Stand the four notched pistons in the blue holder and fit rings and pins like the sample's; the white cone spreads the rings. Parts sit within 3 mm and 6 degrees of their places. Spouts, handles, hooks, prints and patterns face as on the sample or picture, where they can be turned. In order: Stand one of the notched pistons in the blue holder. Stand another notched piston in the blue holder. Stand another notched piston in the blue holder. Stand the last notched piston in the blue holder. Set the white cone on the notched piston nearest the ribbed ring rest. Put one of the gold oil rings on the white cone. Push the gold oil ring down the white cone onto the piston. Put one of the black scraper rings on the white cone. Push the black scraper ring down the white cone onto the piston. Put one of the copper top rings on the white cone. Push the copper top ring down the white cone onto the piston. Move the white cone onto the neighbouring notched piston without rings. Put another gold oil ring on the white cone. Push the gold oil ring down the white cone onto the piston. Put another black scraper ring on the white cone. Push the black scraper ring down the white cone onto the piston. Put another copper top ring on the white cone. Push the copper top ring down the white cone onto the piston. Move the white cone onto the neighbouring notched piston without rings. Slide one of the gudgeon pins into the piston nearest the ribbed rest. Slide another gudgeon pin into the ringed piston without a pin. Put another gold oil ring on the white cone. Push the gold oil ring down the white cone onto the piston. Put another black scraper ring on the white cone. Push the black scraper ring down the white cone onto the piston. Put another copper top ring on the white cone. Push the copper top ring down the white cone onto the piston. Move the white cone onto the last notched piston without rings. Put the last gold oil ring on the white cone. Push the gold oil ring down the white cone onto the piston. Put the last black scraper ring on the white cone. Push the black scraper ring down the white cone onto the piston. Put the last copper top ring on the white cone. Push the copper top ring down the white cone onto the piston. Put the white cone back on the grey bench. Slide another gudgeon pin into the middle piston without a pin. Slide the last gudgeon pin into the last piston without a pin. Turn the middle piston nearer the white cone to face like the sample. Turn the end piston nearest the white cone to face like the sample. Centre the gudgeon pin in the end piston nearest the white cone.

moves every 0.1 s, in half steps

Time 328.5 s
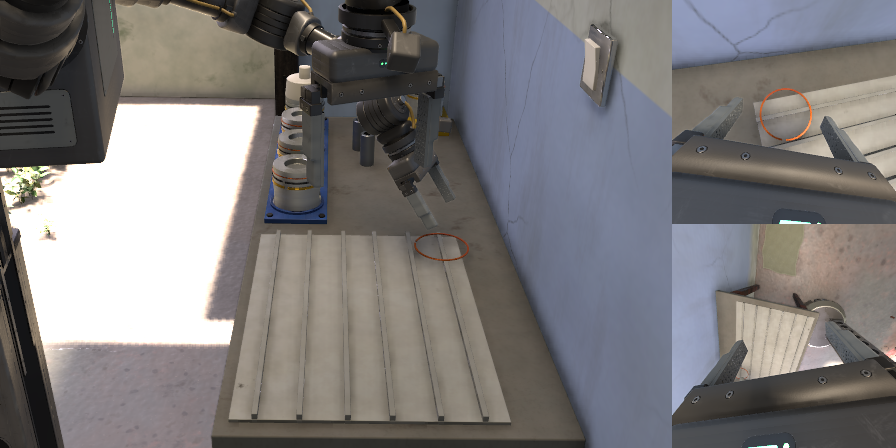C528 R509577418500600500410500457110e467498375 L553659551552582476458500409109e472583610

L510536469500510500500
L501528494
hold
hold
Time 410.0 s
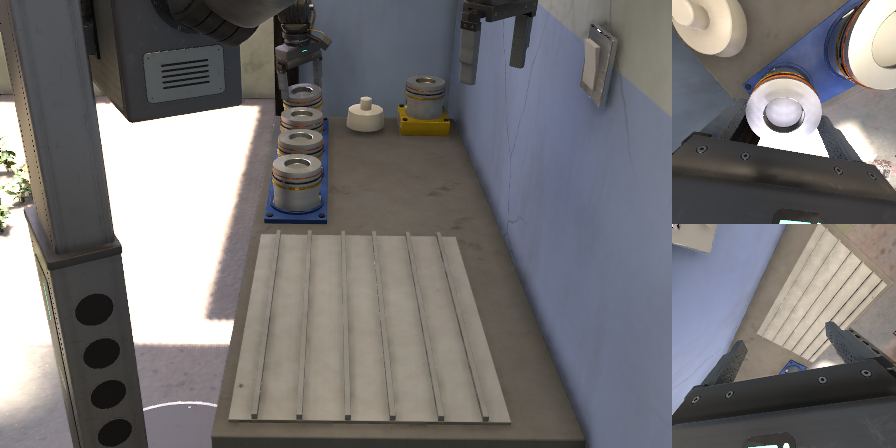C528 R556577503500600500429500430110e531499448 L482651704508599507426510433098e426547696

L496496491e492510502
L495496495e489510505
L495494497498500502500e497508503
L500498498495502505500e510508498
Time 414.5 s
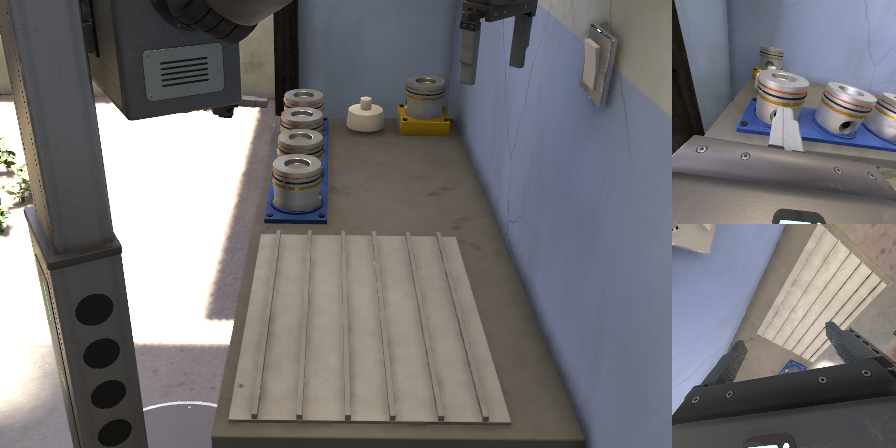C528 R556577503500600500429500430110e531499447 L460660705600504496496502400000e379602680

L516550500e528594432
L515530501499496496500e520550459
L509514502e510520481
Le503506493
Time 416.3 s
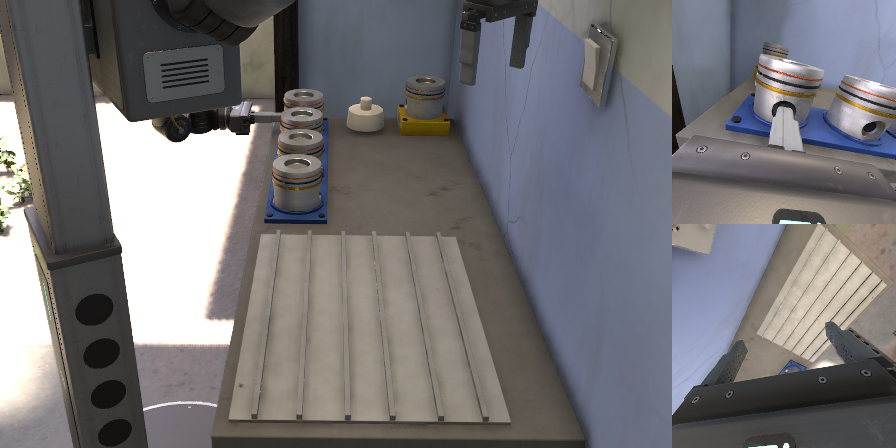C528 R556577503500600500429500430110e531499447 L470668705600500499499500400000e387616671

L520500500
L519498502
L518500500
L520500500
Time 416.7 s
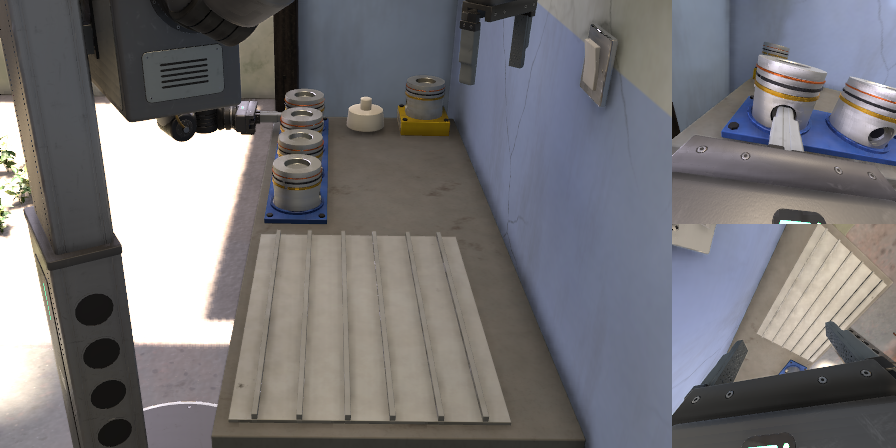C528 R556577503500600500429500430110e531499448 L473668705600500500500500400000e389616671

L522500497
L522500497
L521500495
R505504497
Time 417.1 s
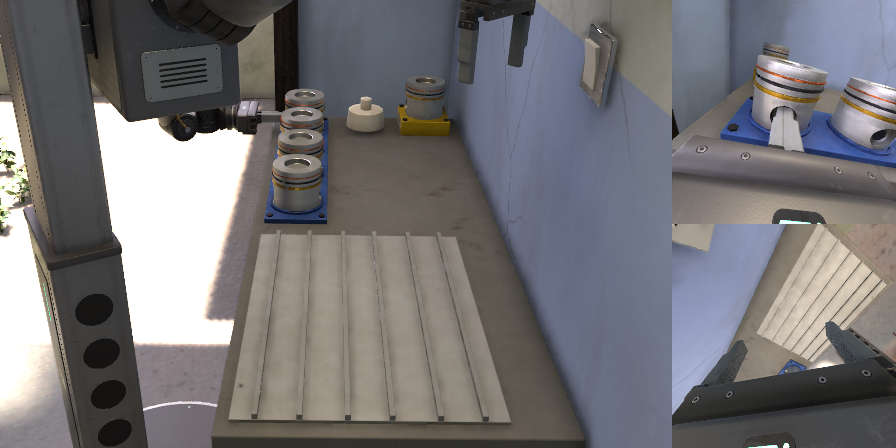C528 R556577503500600500429500430110e531499448 L474668705600500500500500400000e390616671

R503502497 L518500496
hold
L514502497
L497502497
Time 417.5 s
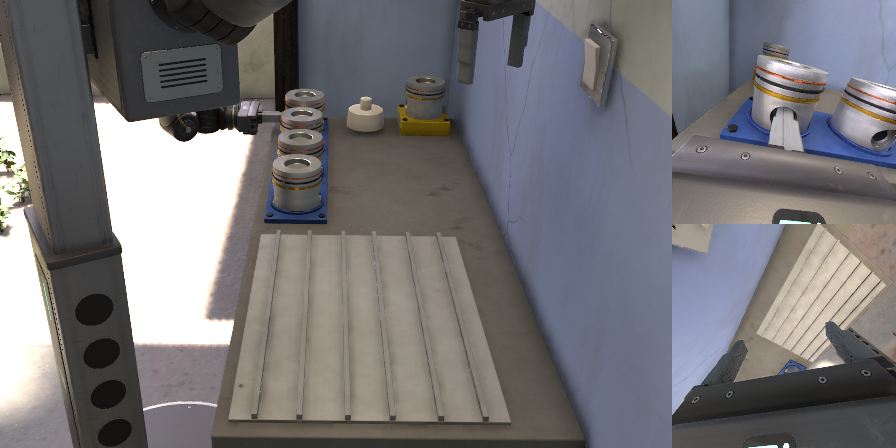C528 R556577503500600500429500430110e531499447 L475668705600499500500500400000e390616671

R504502501 L479500498
L463500498
L451500500
R497498503 L451500502
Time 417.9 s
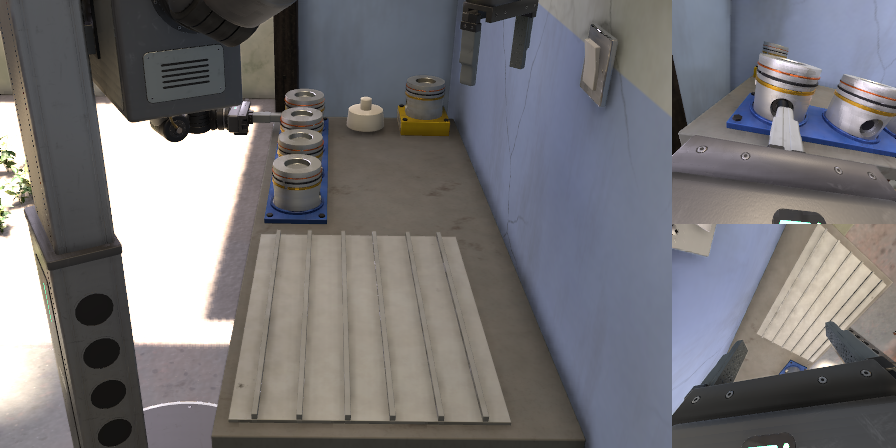C528 R556577503500600500429500430110e531499447 L467668705600500499499500400000e386616671

L460500503500498500500
L480500500
L496500499500500500500
R502502498 L504498499
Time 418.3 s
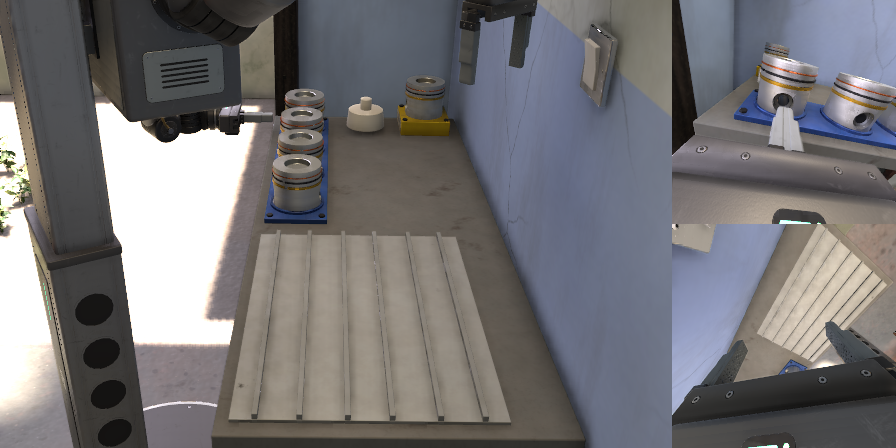C528 R556577503500600500429500430110e531499448 L463668705600500500500500400000e383616670

hold
hold
hold
hold
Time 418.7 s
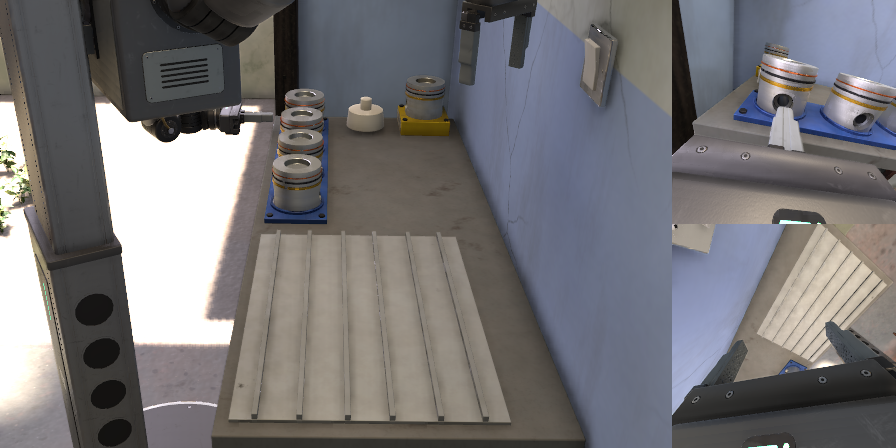C528 R556577503500600500429500430110e531499448 L463668705600500500500500400000e383616670

L494492499502506508540
L487484497501510514540
L477478499503514522540
L472476496504518526540
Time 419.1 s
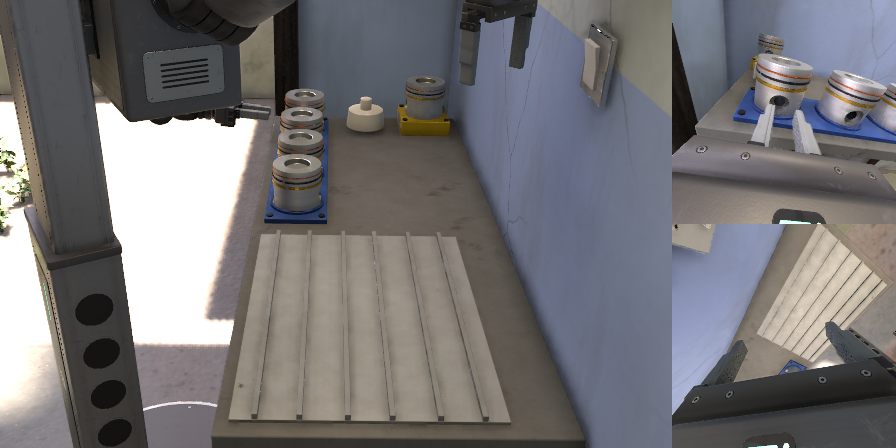C528 R556577503500600500429500430110e531499448 L460664704599512492492501400033e379604679

L469472497504518528540
L470474494502518528540
L477478497503516522540
L483484498501512516540
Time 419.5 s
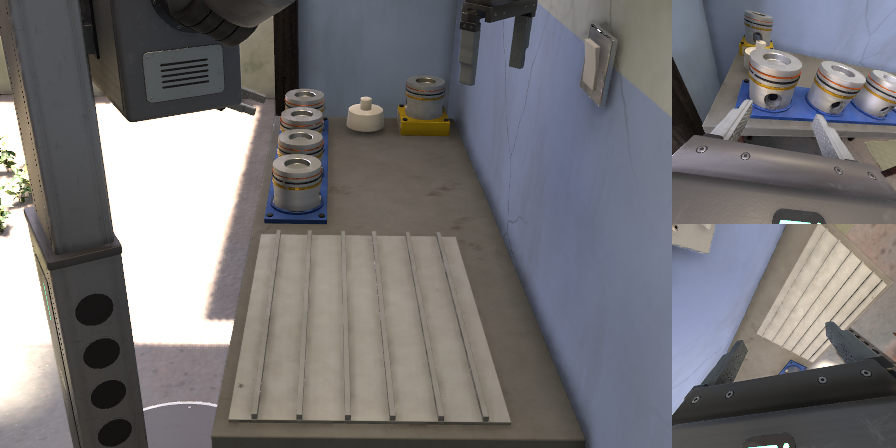C528 R556577503500600500429500430110e531499448 L455659703594529482481500402091e373584689

L489494498
hold
L500500500
hold
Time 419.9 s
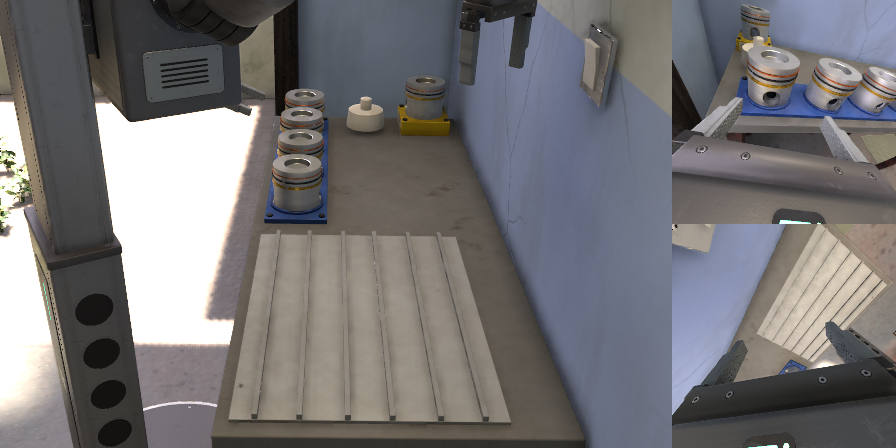C528 R556577503500600500429500430110e531499448 L454659703593531480479500402109e372580690

hold
hold
hold
hold
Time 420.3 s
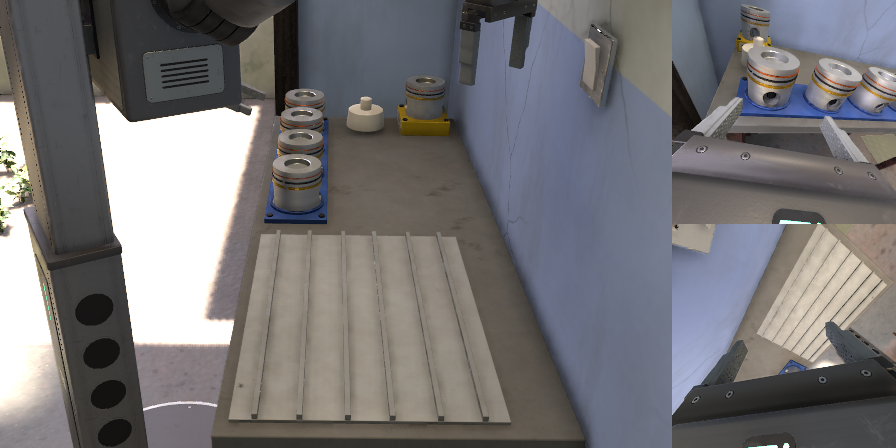C528 R556577503500600500429500430110e531499448 L454659703593531480479500402109e372580690

hold
hold
hold
hold
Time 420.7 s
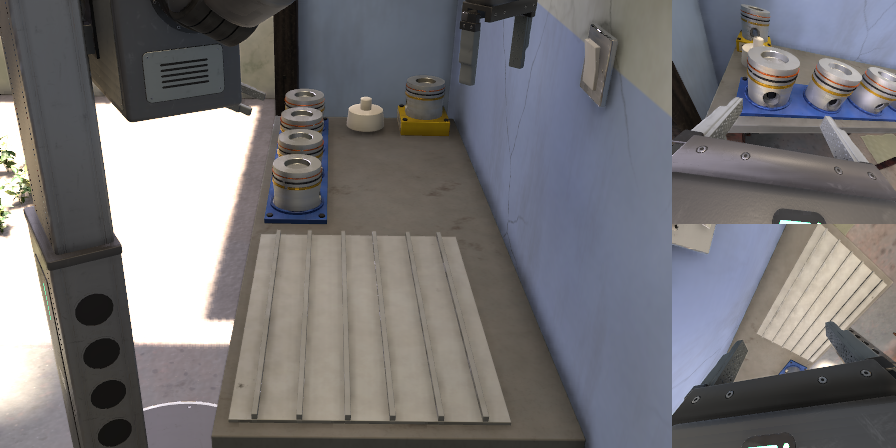C528 R556577503500600500429500430110e531499448 L454659703593531480479500402109e372580690

done
